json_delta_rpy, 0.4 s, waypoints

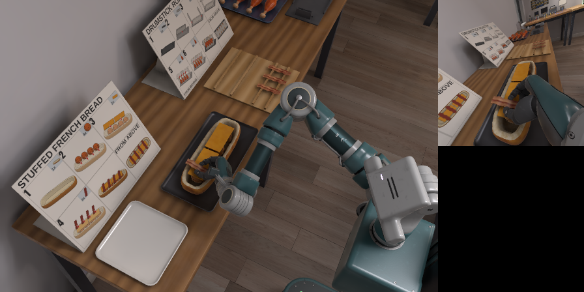R 589 -76 75, 82 2 -58, 2 -100 1, 8, tips 15 31 124, 15 62 125, 7 45 63, -10 43 56, -22 42 51. Base. Camera 227 545 1212, 25 -52 -82, -88 -47 3

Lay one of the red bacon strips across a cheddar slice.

{"arm": {"position": {"x": -0.4, "y": -0.5, "z": -1.5}, "rotation": {"roll": 0.0, "pitch": 0.1, "yaw": -0.1}, "grip": 0.00, "thumb": {"thumb_x": 0.9, "thumb_y": 7.8, "thumb_z": -2.0}, "index": {"index_x": 1.3, "index_y": -7.6, "index_z": -2.1}, "middle": {"middle_x": -0.1, "middle_y": -0.5, "middle_z": 0.7}, "ring": {"ring_x": -0.1, "ring_y": 0.2, "ring_z": -0.2}, "little": {"little_x": 0.7, "little_y": -0.8, "little_z": -0.2}}, "base": {"forward": 0.0, "left": 0.1, "turn_left": 0.0}}
